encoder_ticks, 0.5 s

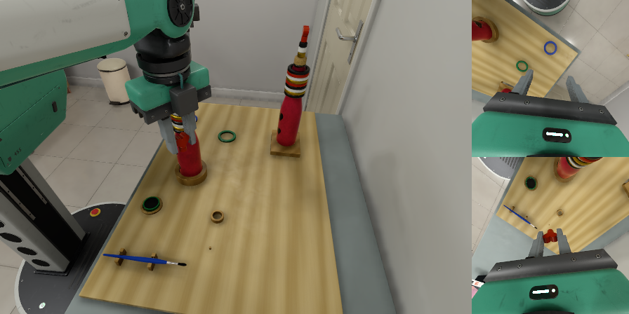R joints 124 35 -109 104 -64 85 -73, 541 -136 262, 1 0 -100, 68 73 1, 26. L joints 125 60 -105 120 113 -95 77, 456 282 261, -1 0 -100, -31 95 0, 70. Torso joints 551. Base. Camera 659 -464 542, -5 73 -69, 100 8 1
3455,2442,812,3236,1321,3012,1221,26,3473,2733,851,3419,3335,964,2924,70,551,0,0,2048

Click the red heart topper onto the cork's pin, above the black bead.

3481,2336,906,3162,1389,3084,1040,0,3473,2733,851,3419,3334,964,2924,70,551,0,0,2048
